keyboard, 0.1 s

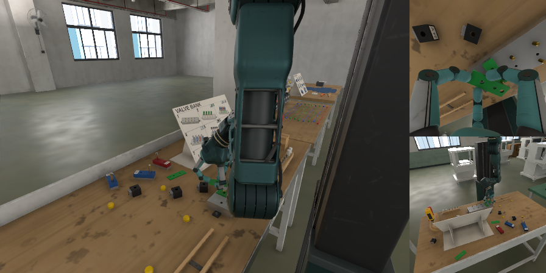R 35 413 589, -2 100 0, 98 1 -20, 32, tips 0 -23 135, 22 13 137, -22 12 137. Base. Camera 493, 0 38 93, 100 -1 0

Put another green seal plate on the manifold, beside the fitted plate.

> d17 f4 w16 e7 x14
